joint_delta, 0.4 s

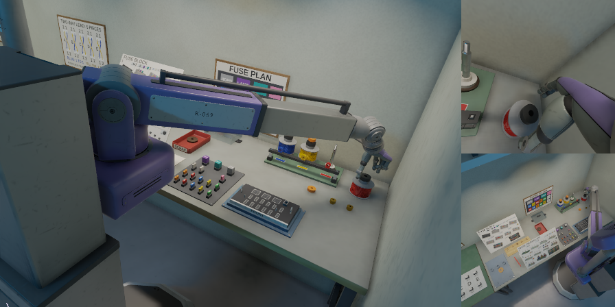R joints 44 82 280 13 -47 -22, 695 -564 98, 0 0 -100, 88 -47 0, 93, tips 15 -7 122, 24 101 120, 6 101 123, -9 31 79, -18 33 70. Torso joints 689. Base. Camera -396 -541 656, 77 40 -49, 50 -86 10

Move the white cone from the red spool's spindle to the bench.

R500502500500497501497t501500500i498501500m499486500r500500500l500500500 B500500500
